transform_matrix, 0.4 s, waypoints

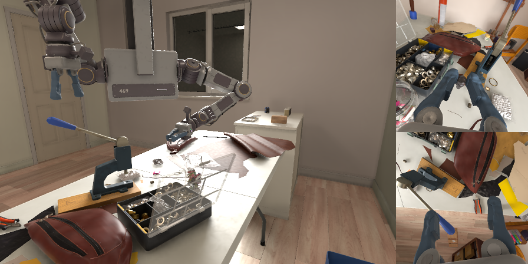R 381 -251 328, 0 0 -100, 86 -50 0, 72. L 235 65 140, 48 -84 -26, -87 -50 0, 12. Base. Camera 1059 -158 363, -90 37 -23, 38 93 -1
right matrix: 0.504 0.864 0.000 0.381 0.864 -0.504 0.004 -0.251 0.004 -0.002 -1.000 0.328; gripper: 0.072
left matrix: 0.135 -0.865 0.483 0.235 -0.226 -0.501 -0.835 0.065 0.965 0.003 -0.263 0.140; gripper: 0.012
base: 0.000 0.000 0.000

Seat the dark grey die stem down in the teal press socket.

right matrix: 0.504 0.864 -0.002 0.380 0.864 -0.504 0.004 -0.250 0.002 -0.004 -1.000 0.328
left matrix: 0.134 -0.865 0.483 0.234 -0.225 -0.501 -0.835 0.066 0.965 0.003 -0.262 0.140; gripper: 0.000
base: 0.001 -0.056 -0.083
